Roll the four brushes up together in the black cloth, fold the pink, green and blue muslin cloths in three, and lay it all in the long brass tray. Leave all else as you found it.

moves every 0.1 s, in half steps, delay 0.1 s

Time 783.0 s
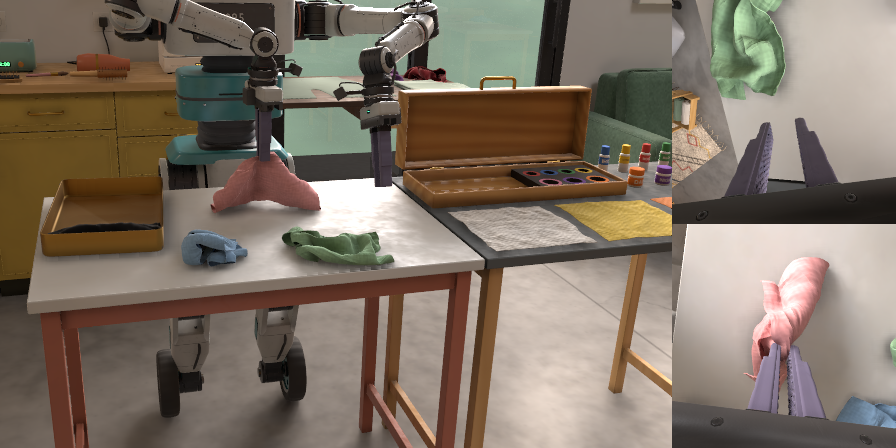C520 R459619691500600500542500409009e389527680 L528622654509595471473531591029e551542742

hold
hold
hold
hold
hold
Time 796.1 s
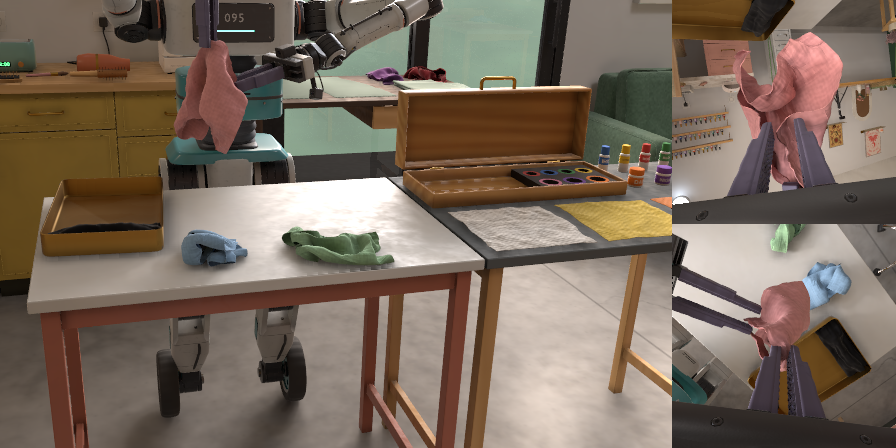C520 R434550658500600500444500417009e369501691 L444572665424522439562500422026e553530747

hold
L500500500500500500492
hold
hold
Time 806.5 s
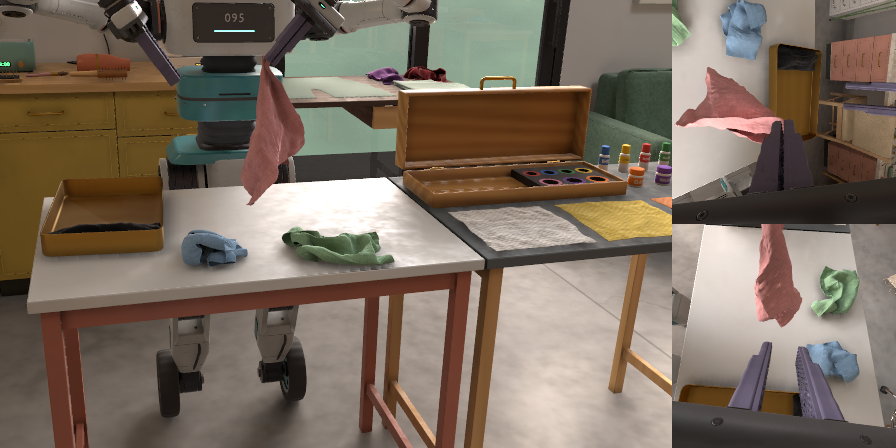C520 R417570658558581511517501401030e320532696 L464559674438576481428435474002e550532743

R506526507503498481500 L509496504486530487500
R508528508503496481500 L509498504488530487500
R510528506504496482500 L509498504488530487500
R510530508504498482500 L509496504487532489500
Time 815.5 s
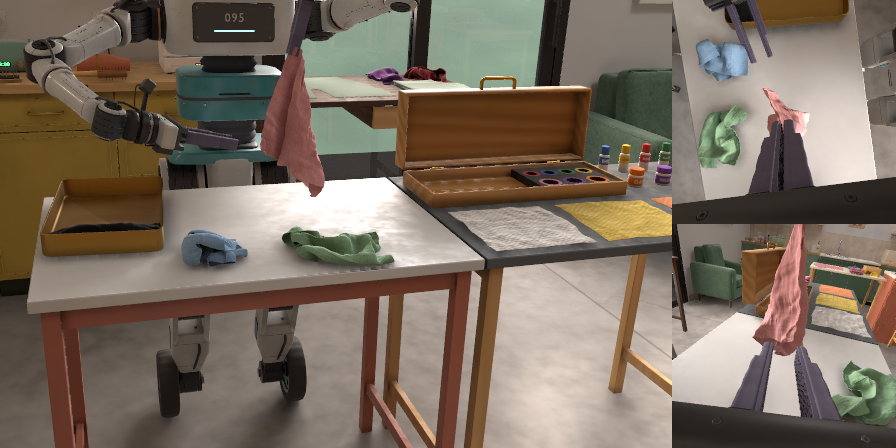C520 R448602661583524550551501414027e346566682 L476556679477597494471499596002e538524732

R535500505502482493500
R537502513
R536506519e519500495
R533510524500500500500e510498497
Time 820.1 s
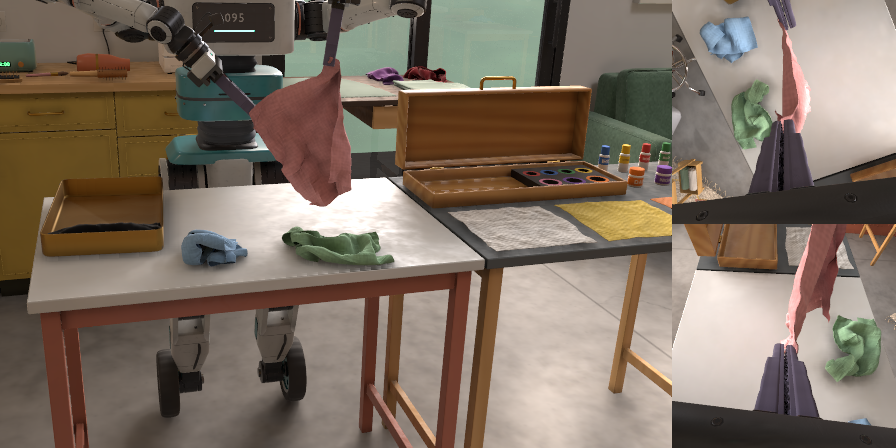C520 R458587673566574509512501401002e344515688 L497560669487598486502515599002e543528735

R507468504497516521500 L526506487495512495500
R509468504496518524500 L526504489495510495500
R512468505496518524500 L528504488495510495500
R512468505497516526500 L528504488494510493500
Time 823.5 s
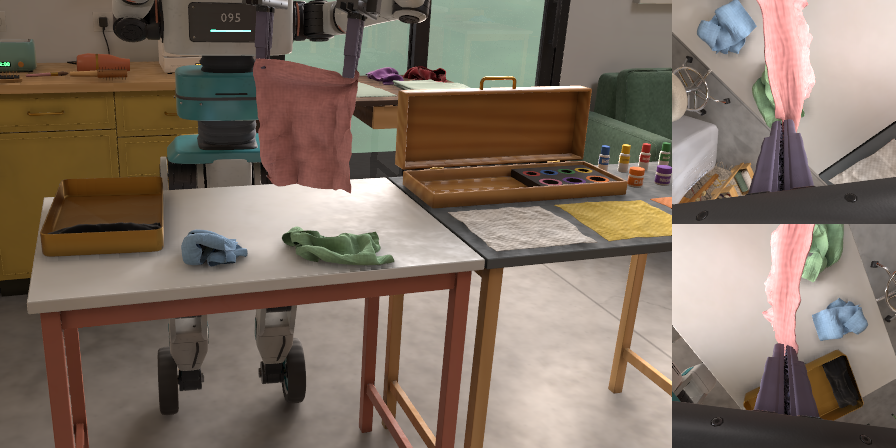C520 R452563673494599487458486410002e390488714 L498563651489597479541524588002e541530726

B497500433
R494502500 L500500500 B497500430
B497500432
B497500437
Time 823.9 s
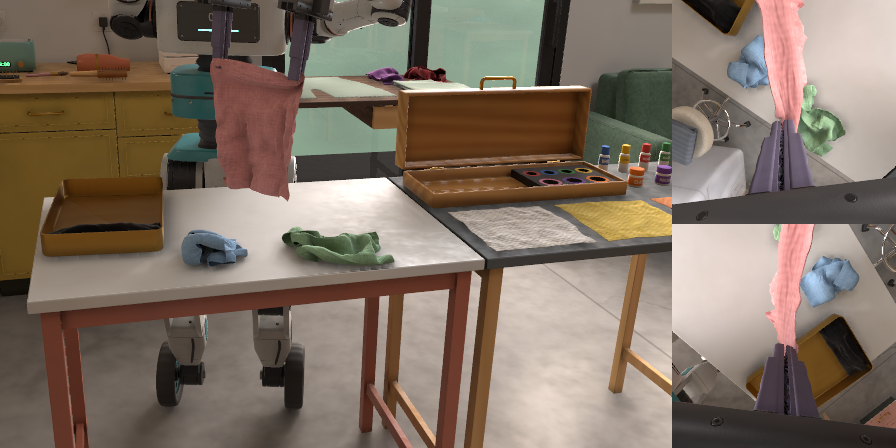C520 R428563671492599488441486421002e376488724 L468564640485597482559524577002e527530705

R498502501 B498501446
B499501458
R500502500 B499500472
R500502500 L504500499 B499500487
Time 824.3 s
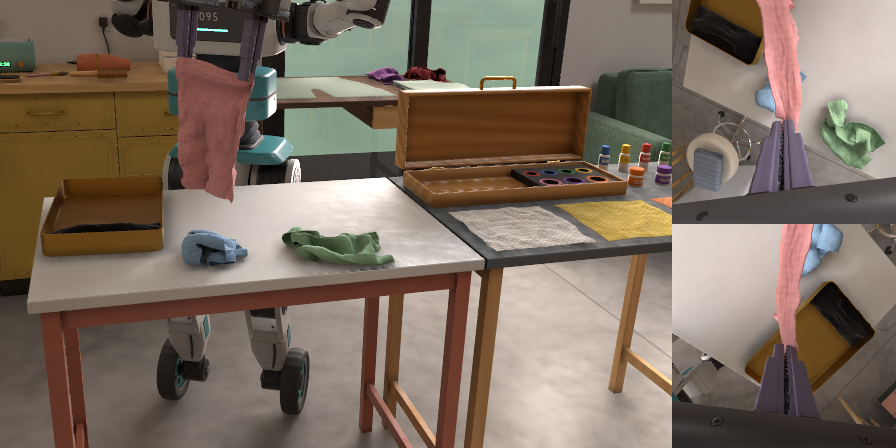C520 R416563672491599489432486428002e369488732 L453564637484597483567523571002e516530692

R501502502 L506498500
B500500500
B500500497
B500500495
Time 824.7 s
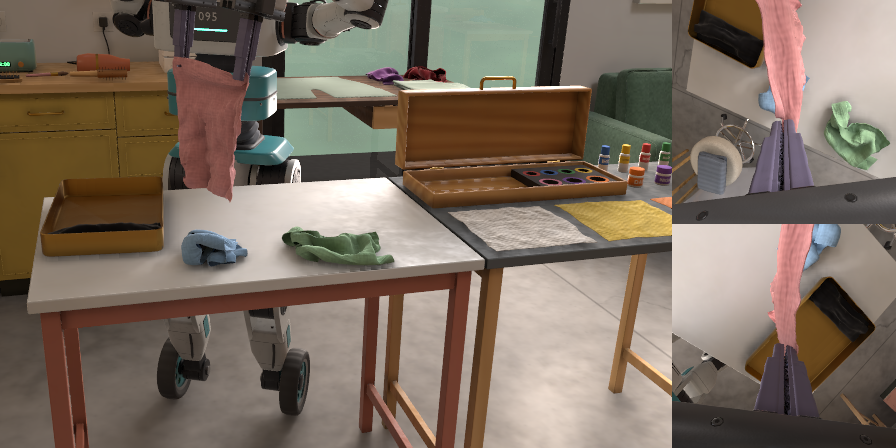C520 R416563672490599489432485429002e369489733 L452563637483597483567524570002e515530692

B500500493
B500500492
L501502498 B500500491
B499500490
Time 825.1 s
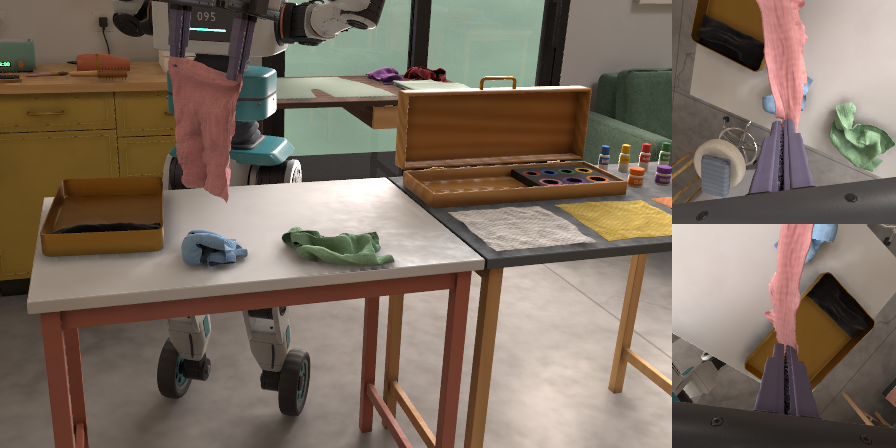C520 R413563673490599489430485430002e368489734 L448563636483597484569524568002e513530690

B499500488
B499500487
B500500486
B500500486
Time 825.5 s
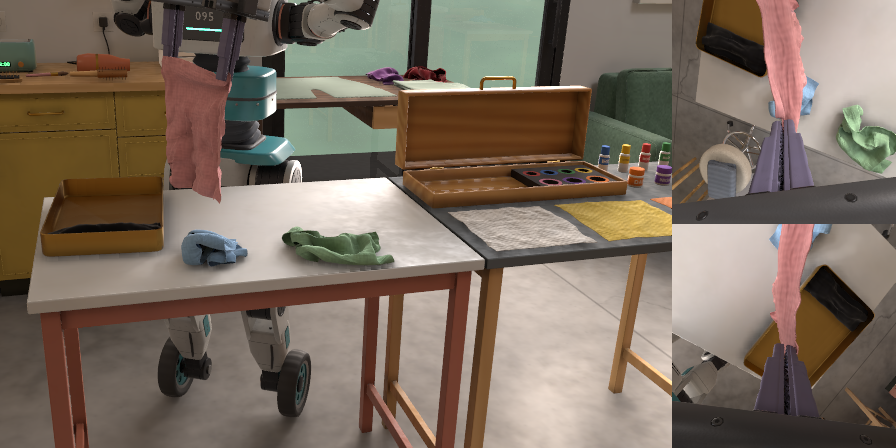C520 R409563674490599490427485433002e366489737 L443563636482597484572524565002e509530687

B499500485
B499500484
B499500483
B499500483
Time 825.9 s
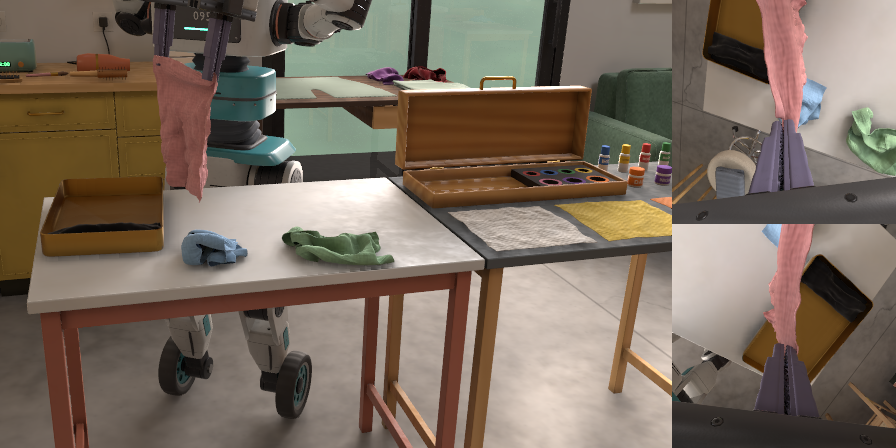C520 R403563675489599490424485437002e364489740 L436563635481597485575524562002e505530683

B500500483
B500500483
B499500483
B499500483
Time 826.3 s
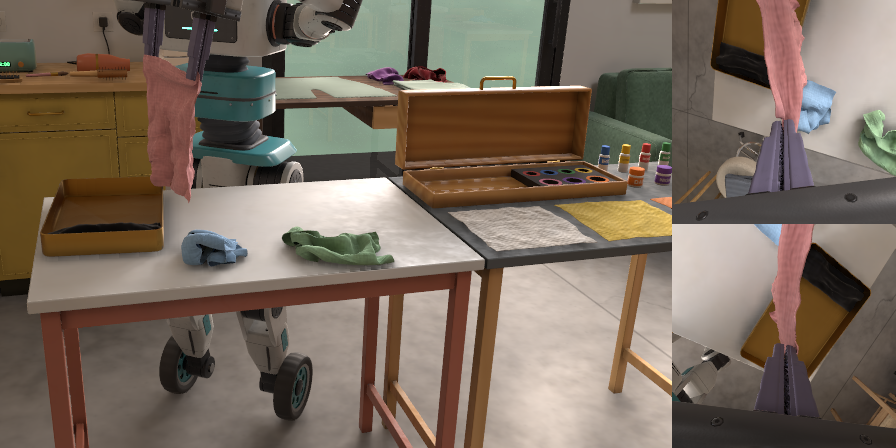C520 R398563676489599491421486441002e362489743 L428564635481597486578524558002e499530679

B499500483
B499500483
B499500484
B500500485
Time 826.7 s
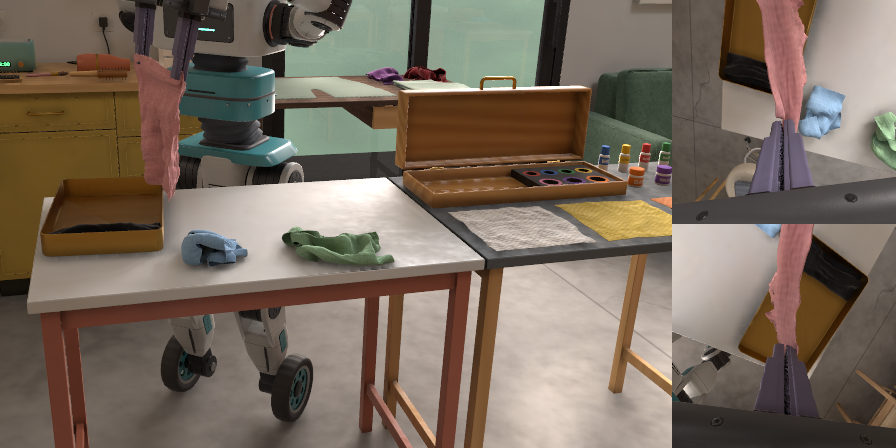C520 R392563679488599491418486445002e360489747 L420564636480597487581524554002e494530676

B500500485
B500500486
B499500487
B499500488
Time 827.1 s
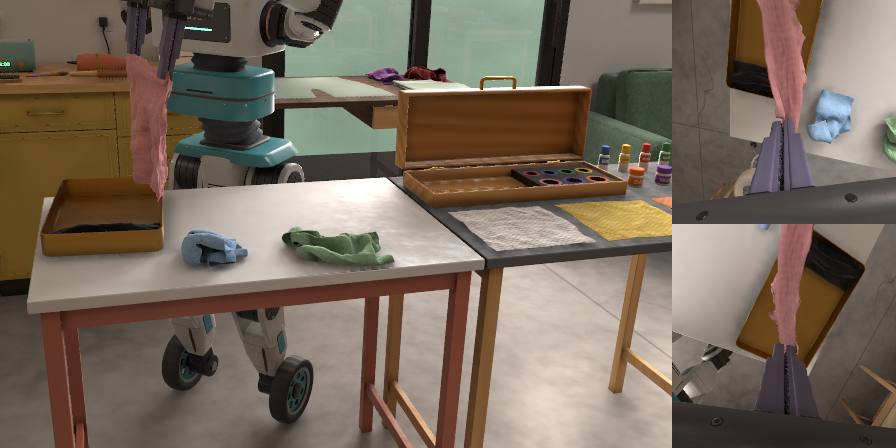C520 R388563680488599492415486449002e358489750 L414564636480597488583524550002e489530674

B499500490
B500500491
B500500492
B500500493
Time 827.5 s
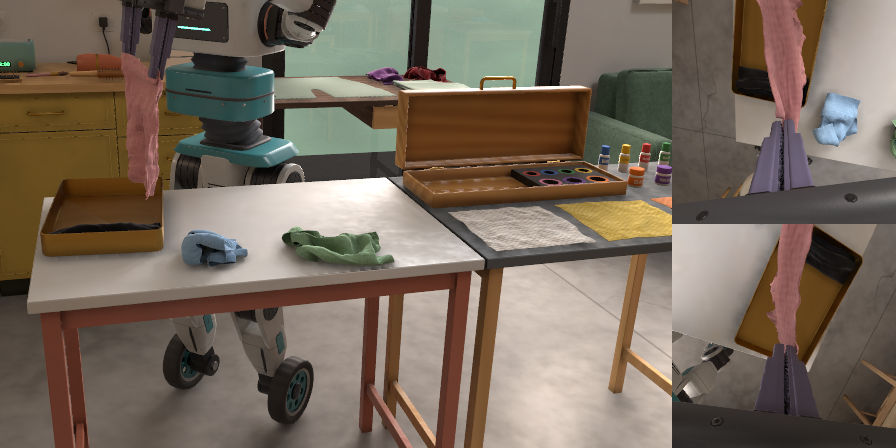C520 R385563682488599492414486451002e358489752 L409564637479597489585524548002e486530672

B500500495
B500500497
B500500498
hold
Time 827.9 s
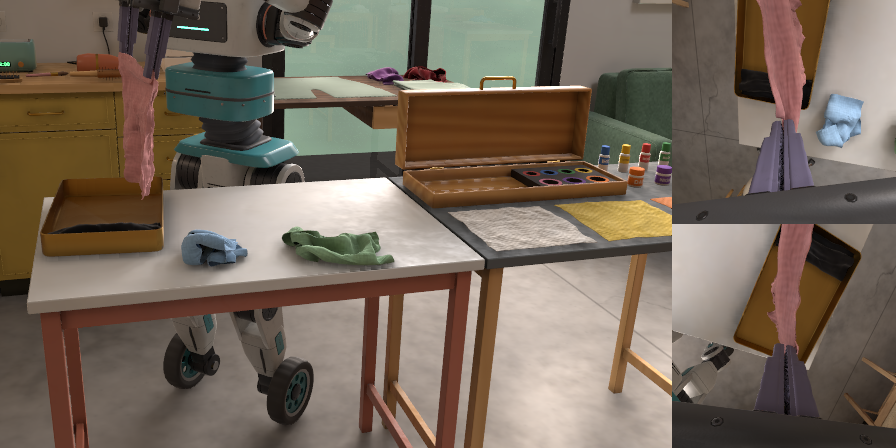C520 R384563682488599493413485452002e357489753 L408564637479597489585524547002e484530671

hold
R500500500500500500500 L500500500
hold
hold
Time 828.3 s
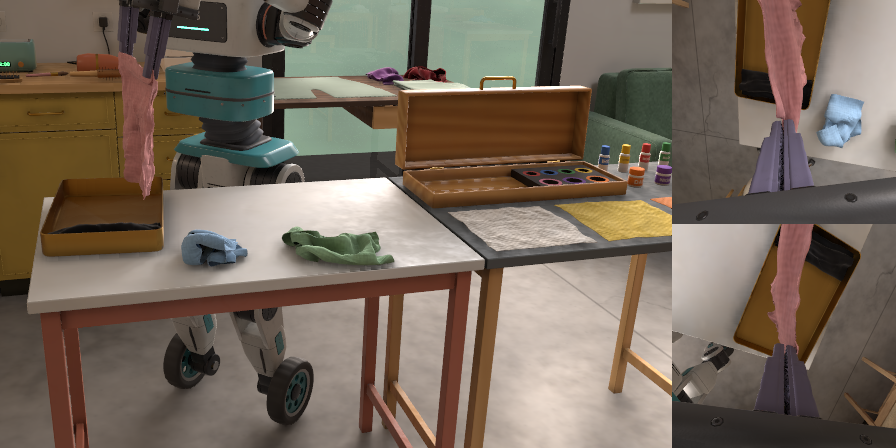C520 R384563682487599492413485452002e357488753 L408564637479597489585524547002e484530671

hold
hold
hold
hold
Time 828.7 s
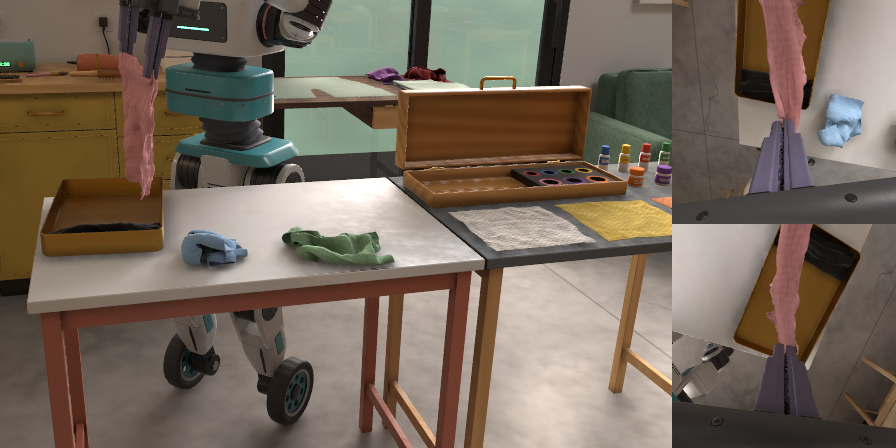C520 R384563682487599492413485452002e357488753 L408564637479597489585524547002e484530671

hold
hold
hold
R500500500500500500500
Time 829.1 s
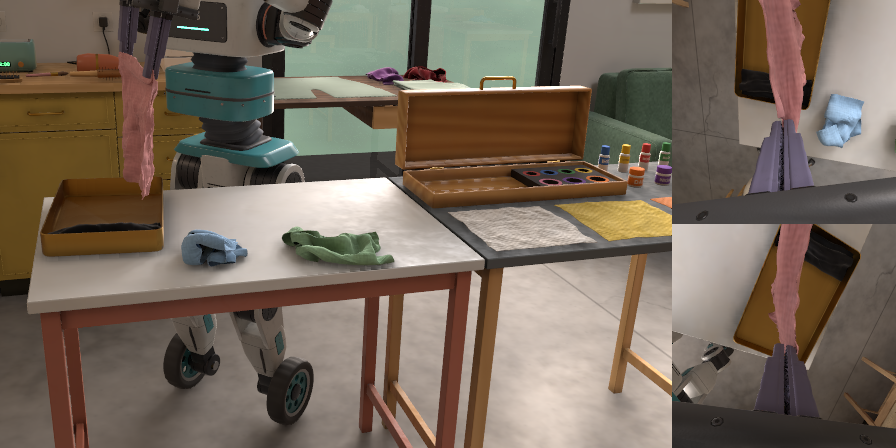C520 R384563682487599492413485452002e357488753 L408564637479597489585524547002e484530671

hold
hold
hold
hold
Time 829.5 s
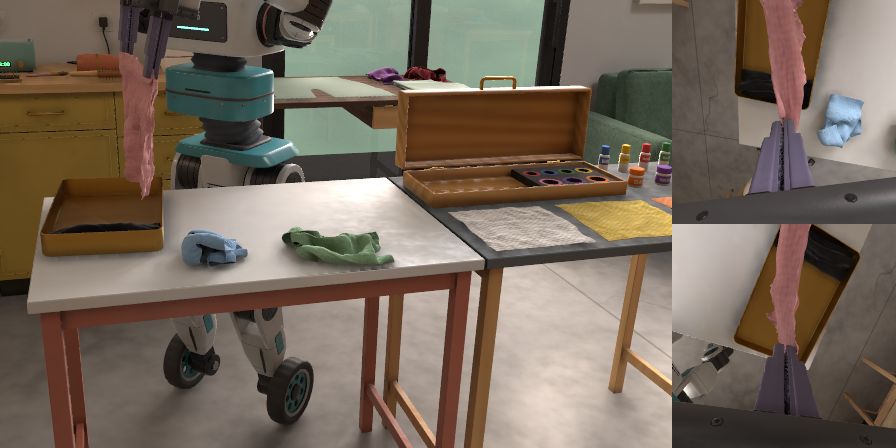C520 R384563682487599492413485452002e358488753 L408564637479597489585524547002e484530671

R501502520500506500500 L491500513501506498500
R504502538502510499500 L482500525501510496500
R506500544501512498500 L480502532500512494500
R507502542501514498500 L481502530500512494500
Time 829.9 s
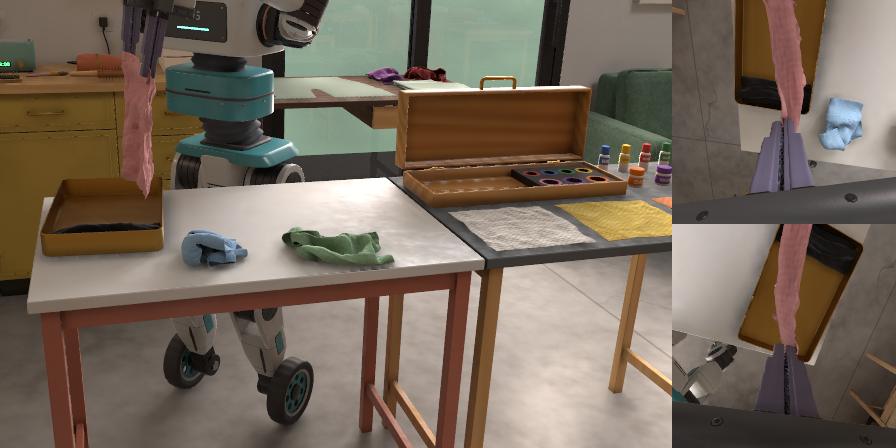C520 R385563688488599493411486458002e356485757 L405564642481598491588521542002e482529671

R506504540501514498500 L482504527502514493500
R506504538503512497500 L484504525502514493500
R505504534504512499500 L485504523502512493500
R504506530502514499500 L487506520501512496500
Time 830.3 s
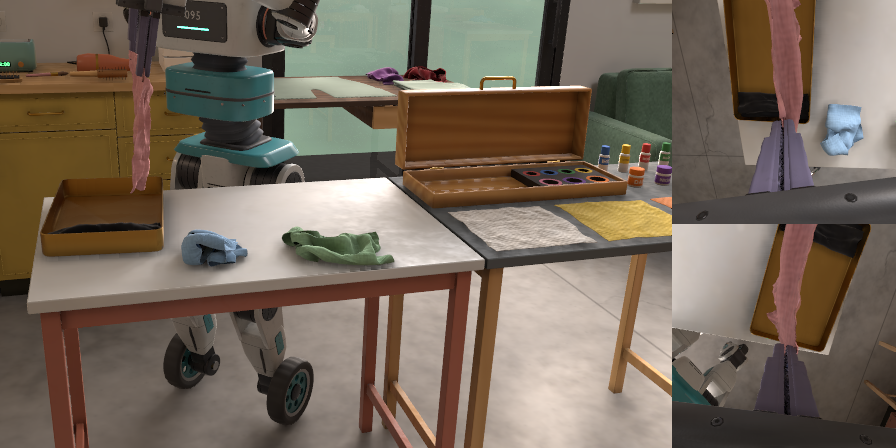C520 R386564696489599495407488466002e355483762 L401564648485599494593516533002e477529671

R505508526502514499500e487498507 L490506517501512496500e488492501
R506508521503512497500e484504500 L493506512502512493500e488486503
R504508515503512497500e492502500 L494506508502512493500e488486503
R503508512501512498500 L495508503501512496500e490490503
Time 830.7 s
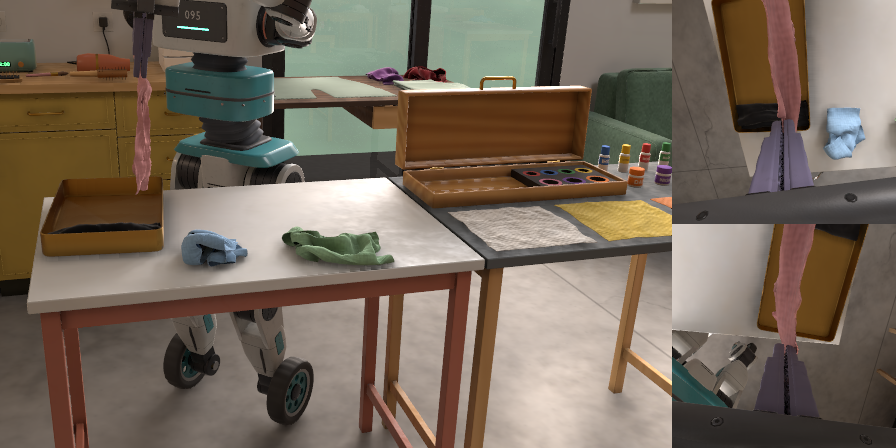C520 R387566701490599497404489475002e353482763 L399566651489599498596511524002e474527671

R506510507501508498500 L498510501499508496500
R505514505 L501512498499502496500
R503518503503500497500 L501516498501500496500
R502522501503500495500 L501520498501500496500
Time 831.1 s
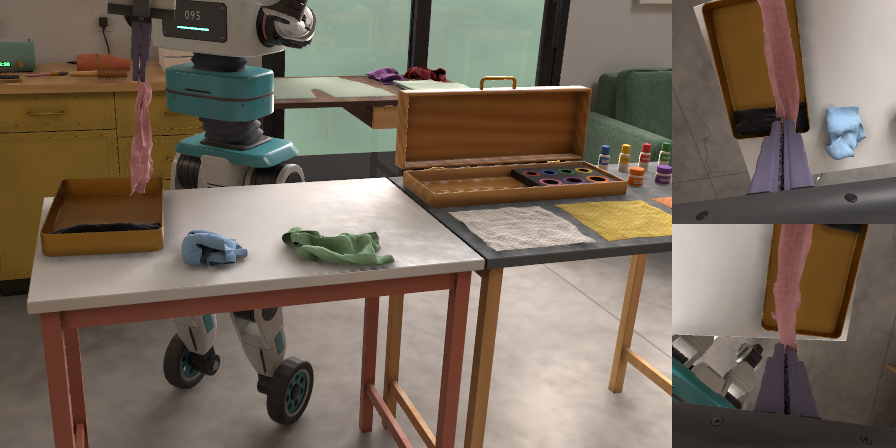C520 R388569702491600498403491479002e353483763 L399568651492600499597509521002e472527671

R502524501 L501524498499498496500
R503526503501500498500 L504526499499498496500
R502530501503500495500 L506528498499500496500
R501532502 L503532497499500496500
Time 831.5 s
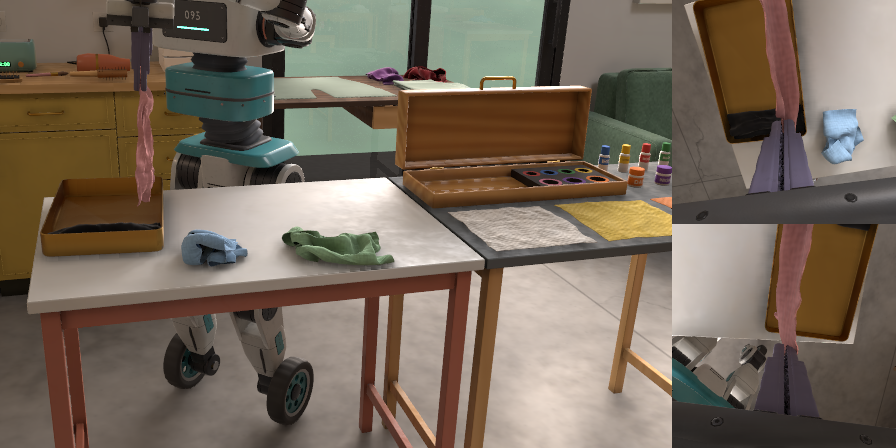C520 R389574702494600499402494479002e351484761 L399574652494600499598506521002e472529671

R500532500501500498500 L503534497499500496500
R501532502501500498500 L506530498499500496500
R501520502 L506520498
hold
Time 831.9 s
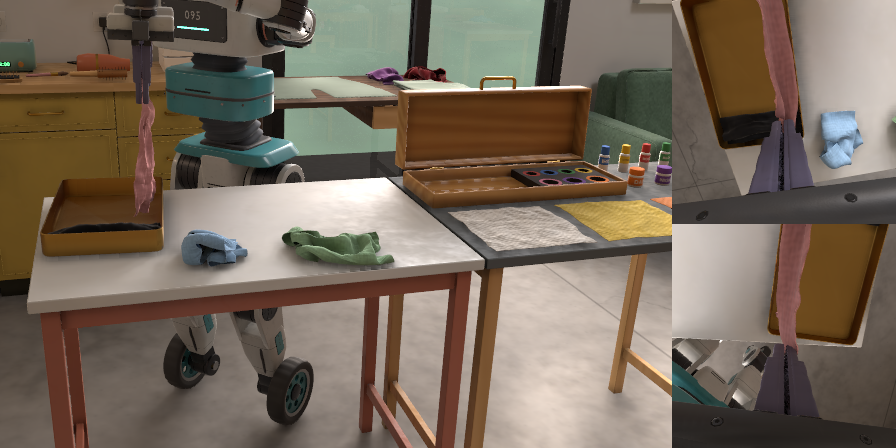C520 R389580702496600499402496479002e350486759 L400580652497600500598503521002e473532670

hold
hold
hold
hold
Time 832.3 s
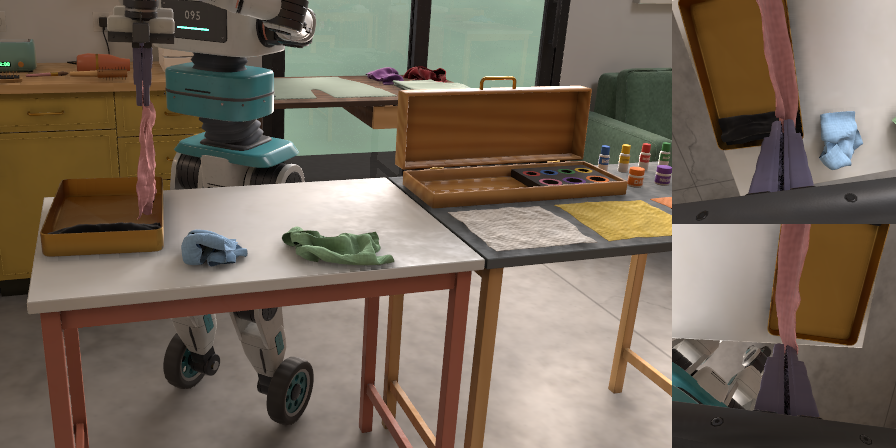C520 R389580702496600499402496479002e350486759 L400580652497600500598503521002e473532670

hold
hold
hold
hold
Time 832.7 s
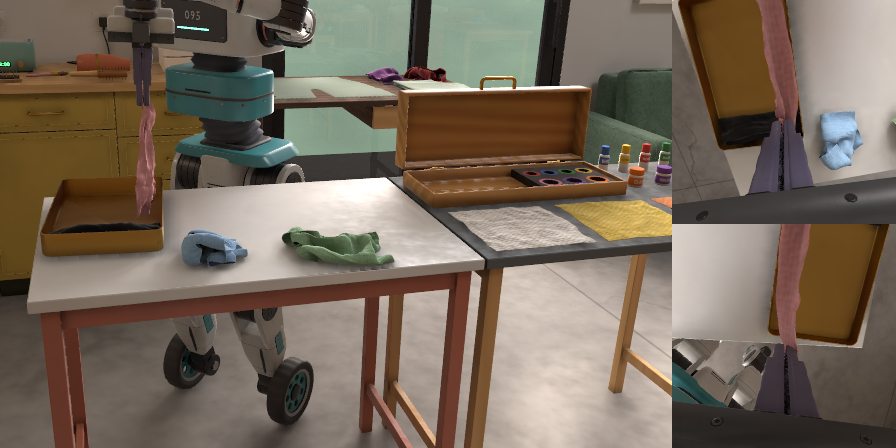C520 R389580702496600499402496479002e350486759 L400580652497600500598503521002e473532670

hold
hold
hold
hold
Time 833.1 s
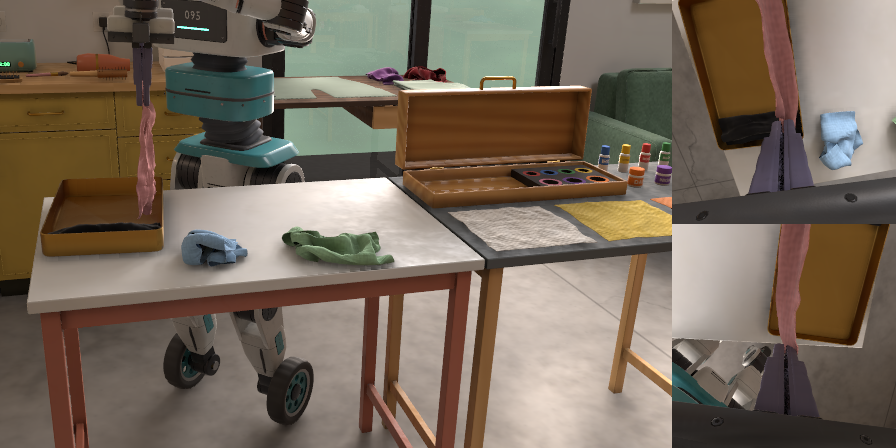C520 R389580702496600499402496479002e350486759 L400580652497600500598503521002e473532670

hold
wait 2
R509504504501500498500 L510502499
R518508506 L519506501499498498500
R518510506501498498500 L521508501501498496500
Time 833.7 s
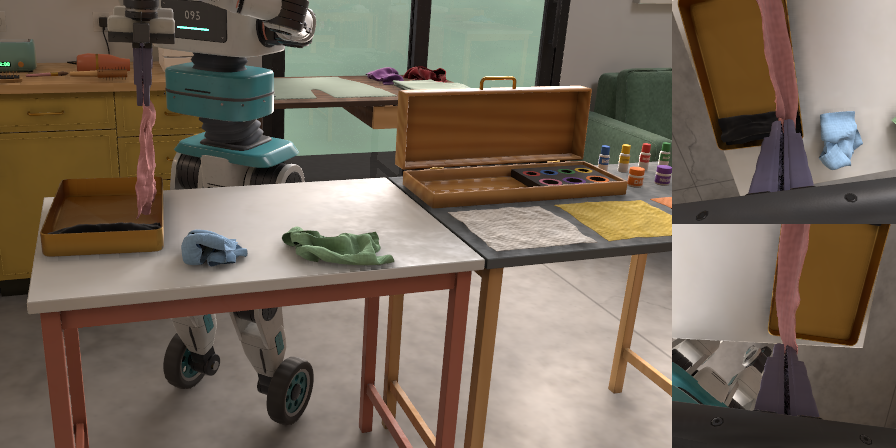C520 R390580702497600499402497479002e350486758 L401581652497600499598503521002e474533670

R514510505501498498500 L516508500
R509510504503500495500 L512508499499500496500
R507510504 L508510498499500496500
R502510501 L503510497
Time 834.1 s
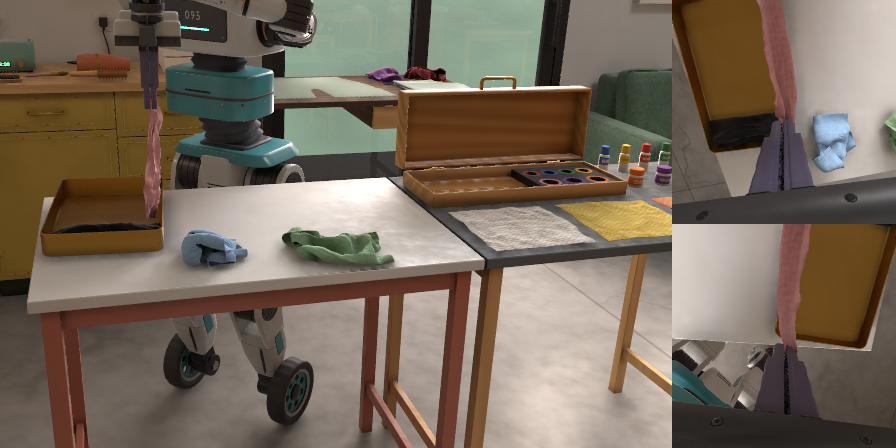C520 R393583703500600500402500479002e350487757 L404583653500600500598500521002e475533670

R498512501 L499510496
R494512502 L497510495
R492510502 L495510495e498498501
R490508501 L493510496e496494501
